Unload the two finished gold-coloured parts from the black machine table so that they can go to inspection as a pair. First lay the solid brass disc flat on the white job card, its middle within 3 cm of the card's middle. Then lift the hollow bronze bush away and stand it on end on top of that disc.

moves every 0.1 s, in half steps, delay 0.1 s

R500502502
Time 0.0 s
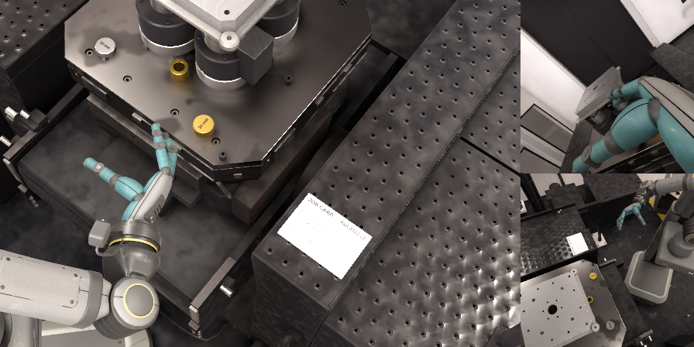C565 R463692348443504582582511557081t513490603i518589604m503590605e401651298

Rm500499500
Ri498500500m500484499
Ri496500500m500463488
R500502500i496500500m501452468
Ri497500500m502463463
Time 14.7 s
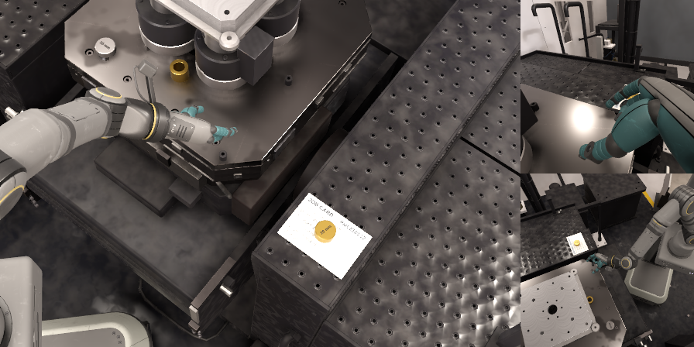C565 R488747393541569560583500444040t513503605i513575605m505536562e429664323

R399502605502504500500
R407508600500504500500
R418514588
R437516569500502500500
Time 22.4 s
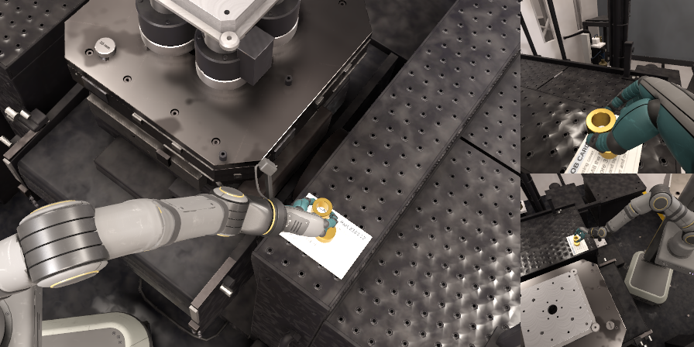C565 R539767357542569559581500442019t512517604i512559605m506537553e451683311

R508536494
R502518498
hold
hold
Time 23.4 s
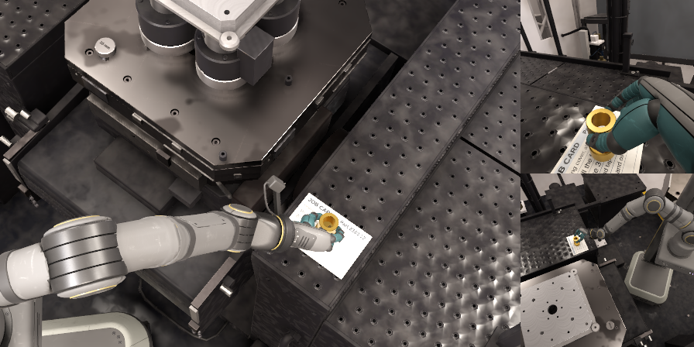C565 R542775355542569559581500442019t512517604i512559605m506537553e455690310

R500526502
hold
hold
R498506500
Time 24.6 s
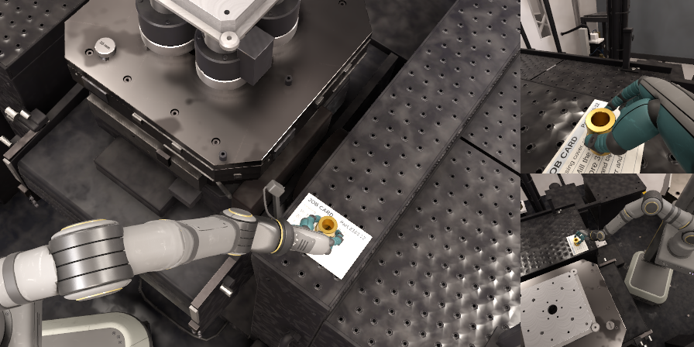C565 R542779355542569559581500442022t513515605i512561605m506537553e456692310

R481458475t500495500i500506500m500500501
R472442465t500489500i500511500m500499505
R464428452t500486500i500516500m500498506
R459420444t500484500i501518500m500499506e452418456
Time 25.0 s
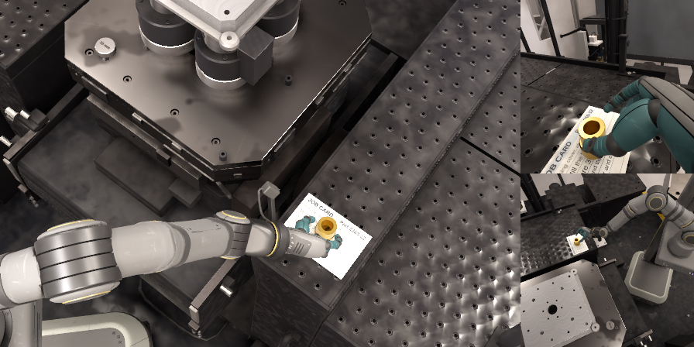C565 R539771349543569559581500441036t513505605i512571605m506536557e452683306

R457420442t500484498i501515499m500500505
R457424444i501511498
R464440454
R472456465m500501501
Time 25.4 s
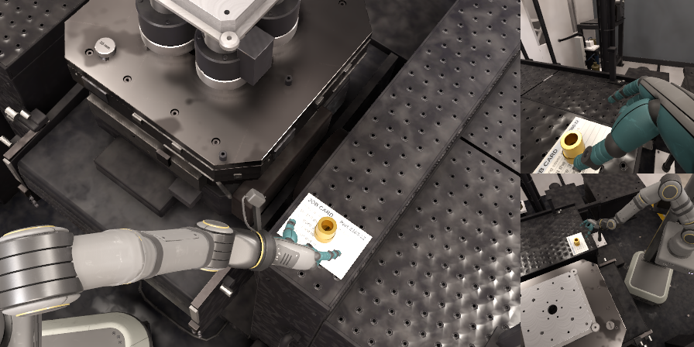C565 R533759341543569559581500441058t513491603i513587604m506536561e446674301

R483476479t500499500
Ri500501500
hold
R500500500
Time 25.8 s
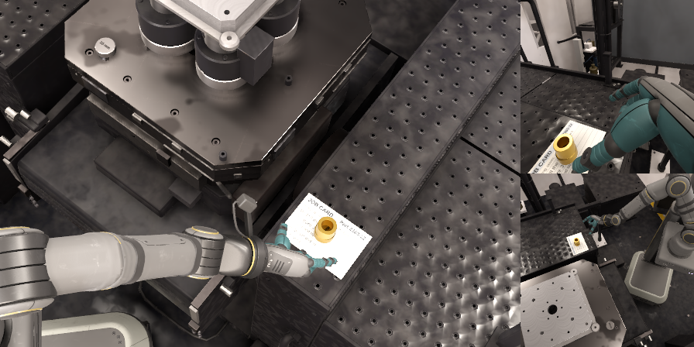C565 R530755337542569559581500442062t513489603i513589604m506537562e440668298

hold
hold
hold
hold
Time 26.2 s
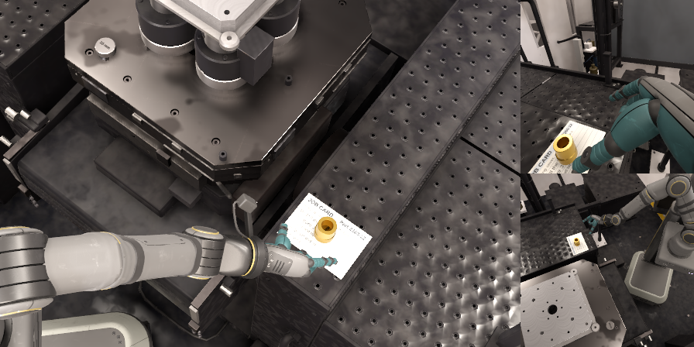C565 R530755337542569559581500442061t513489603i513589604m506537562e440668298

hold
hold
hold
hold
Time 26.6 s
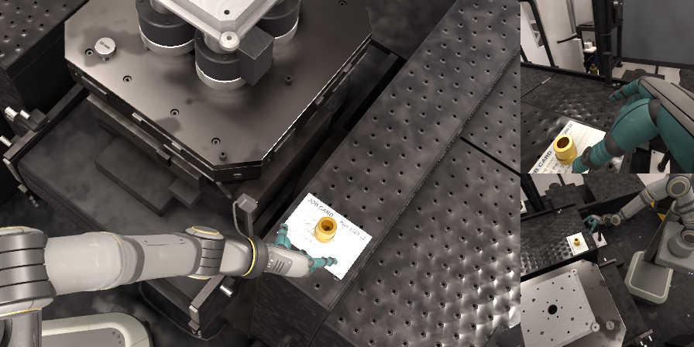C565 R530755337542569559581500442061t513489603i513589604m506537562e440668298

done
